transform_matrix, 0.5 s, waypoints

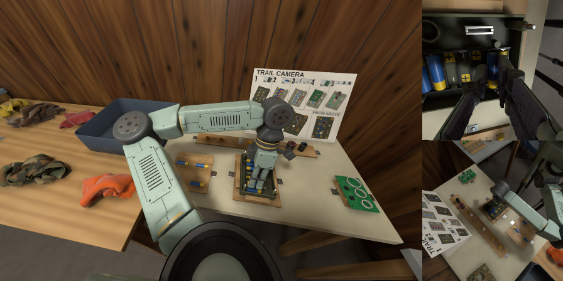R 494 -103 47, -26 1 -97, -97 2 26, 13. Base. Camera 236 12 490, 69 10 -71, 15 -99 0
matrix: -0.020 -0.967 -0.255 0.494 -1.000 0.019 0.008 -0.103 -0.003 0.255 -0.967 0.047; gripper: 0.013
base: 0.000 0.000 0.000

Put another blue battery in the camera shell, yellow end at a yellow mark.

matrix: -0.024 -0.967 -0.255 0.494 -1.000 0.023 0.004 -0.102 0.002 0.255 -0.967 0.038; gripper: 0.024
